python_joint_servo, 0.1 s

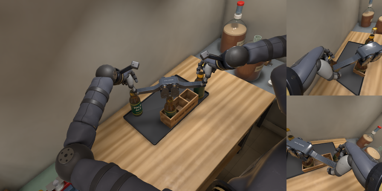R joints 88 56 -93 124 46 -74 108, 535 -180 303, 16 31 -94, 90 -44 0, 38, tips 15 10 124, 15 83 125, 6 43 75, -10 40 66, -22 39 59. L joints 82 32 -81 75 90 -52 20, 660 74 305, -15 -31 -94, -90 44 0, 39, tips 15 -10 124, 15 -84 126, 6 -44 74, -10 -41 66, -22 -39 59. Torso joints 745. Camera 50 289 944, 63 -25 -74, -49 -86 -13
right.servo_j([1.541, 0.980, -1.623, 2.166, 0.810, -1.293, 1.883])
right.gripper.move(0.038)
right.move_thumb(0.015, 0.010, 0.124)
right.move_index(0.015, 0.083, 0.125)
right.move_middle(0.006, 0.043, 0.075)
right.move_ring(-0.010, 0.040, 0.066)
right.move_little(-0.022, 0.039, 0.059)
left.servo_j([1.437, 0.565, -1.417, 1.309, 1.566, -0.905, 0.351])
left.gripper.move(0.039)
left.move_thumb(0.015, -0.010, 0.124)
left.move_index(0.015, -0.084, 0.126)
left.move_middle(0.006, -0.044, 0.074)
left.move_ring(-0.010, -0.041, 0.066)
left.move_little(-0.022, -0.039, 0.059)
torso.move(0.745)

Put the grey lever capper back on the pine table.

right.servo_j([1.525, 0.973, -1.629, 2.169, 0.793, -1.307, 1.908])
right.gripper.move(0.035)
right.move_thumb(0.015, 0.013, 0.124)
right.move_index(0.015, 0.080, 0.125)
right.move_little(-0.021, 0.039, 0.058)
left.servo_j([1.420, 0.558, -1.415, 1.295, 1.568, -0.895, 0.328])
left.gripper.move(0.037)
left.move_thumb(0.015, -0.012, 0.124)
left.move_index(0.015, -0.082, 0.126)
left.move_middle(0.006, -0.043, 0.073)
left.move_little(-0.021, -0.039, 0.059)
